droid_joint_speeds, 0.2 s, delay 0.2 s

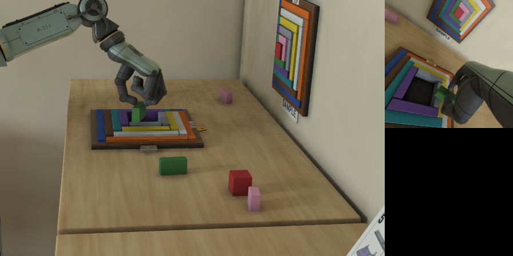R joints -63 -17 127 -22 -80 29, 301 286 75, 4 -6 -100, 87 50 0, 6, tips 22 37 129, 24 70 131, 8 54 75, -13 51 67. Torso joints 718. Base. Camera 1295 -821 542, -57 75 -33, 79 61 5

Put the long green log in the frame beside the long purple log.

[-0.23, -0.02, -0.02, 0.07, 0.10, -0.12, 1.00, 0.000, 0.000, 0.000, 0.000, 0.000, 0.000, 0.000, 0.000, 0.000, 0.000, 0.000, 0.000, 0.000, 0.000, 0.000, 0.00]
